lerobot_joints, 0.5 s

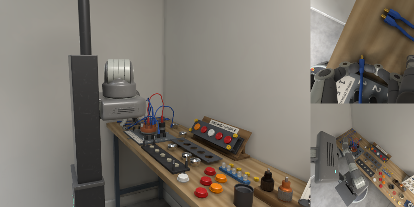R joints -75 91 -23 35 26 59 9, 305 745 3, -10 22 -97, 89 45 1, 9, tips 0 -18 157, 30 122 159, 0 14 159, -30 122 160. Torso joints 977. Base. Camera -199 -1056 558, 37 91 -18, 93 -38 1
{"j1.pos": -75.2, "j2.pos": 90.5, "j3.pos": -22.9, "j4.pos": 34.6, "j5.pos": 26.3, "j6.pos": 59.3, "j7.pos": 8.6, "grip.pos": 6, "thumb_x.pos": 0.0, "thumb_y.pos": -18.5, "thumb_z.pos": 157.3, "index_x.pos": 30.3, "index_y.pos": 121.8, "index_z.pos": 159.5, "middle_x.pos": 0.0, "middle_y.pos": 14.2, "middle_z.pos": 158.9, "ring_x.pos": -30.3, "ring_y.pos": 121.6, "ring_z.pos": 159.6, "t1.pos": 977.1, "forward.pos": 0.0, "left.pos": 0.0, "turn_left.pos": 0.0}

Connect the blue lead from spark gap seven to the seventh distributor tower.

{"j1.pos": -76.4, "j2.pos": 86.2, "j3.pos": -22.5, "j4.pos": 40.5, "j5.pos": 26.0, "j6.pos": 58.0, "j7.pos": 6.6, "grip.pos": 0, "thumb_x.pos": 0.0, "thumb_y.pos": 0.0, "thumb_z.pos": 145.3, "index_x.pos": 30.3, "index_y.pos": 106.7, "index_z.pos": 169.9, "middle_x.pos": 0.0, "middle_y.pos": -13.7, "middle_z.pos": 139.5, "ring_x.pos": -30.3, "ring_y.pos": 107.1, "ring_z.pos": 170.5, "t1.pos": 977.3, "forward.pos": 0.0, "left.pos": 0.0, "turn_left.pos": 0.0}
